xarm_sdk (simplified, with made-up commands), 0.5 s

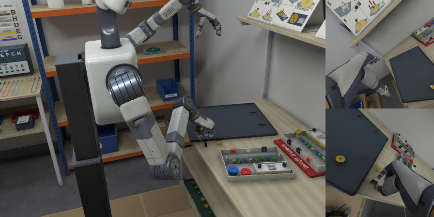R 431 16 45, 0 0 -100, 99 -13 0, 10, tips 15 29 125, 15 65 126, 7 44 74, -10 40 66, -21 39 59. L 552 297 464, 0 0 -100, -100 0 0, 96, tips 15 12 123, 21 -106 124, 4 -106 125, -13 -107 122, -28 -104 102. Base. Camera -8 -1138 814, 19 88 -44, 97 -23 -6
right.set_servo_cartesian([431.4, 16.5, 45.2, -179.8, 0.1, 82.4])
right.set_gripper_position(93)
right.move_thumb(14.8, 28.8, 124.5)
right.move_index(15.5, 64.5, 125.7)
right.move_middle(6.6, 44.0, 74.0)
right.move_ring(-9.9, 40.2, 65.8)
right.move_little(-21.5, 39.3, 59.5)
left.set_servo_cartesian([551.6, 296.7, 464.1, 180.0, 0.0, -90.0])
left.set_gripper_position(850)
left.move_thumb(15.1, 12.0, 123.1)
left.move_index(21.1, -105.7, 124.2)
left.move_middle(4.0, -106.2, 125.3)
left.move_ring(-12.5, -106.9, 121.5)
left.move_little(-28.1, -104.4, 102.2)
base.move(0.0, 0.0, 0.0)

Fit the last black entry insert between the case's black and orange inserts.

right.set_servo_cartesian([431.2, 17.1, 30.4, -179.8, 0.2, 82.6])
right.set_gripper_position(90)
right.move_thumb(15.0, 28.7, 124.8)
right.move_index(14.5, 64.5, 125.7)
right.move_middle(6.6, 43.9, 73.2)
right.move_ring(-9.9, 40.2, 65.1)
right.move_little(-21.4, 39.5, 59.5)
left.set_servo_cartesian([551.4, 296.8, 464.1, 179.9, 0.0, -90.0])
base.move(0.1, 0.0, 0.0)
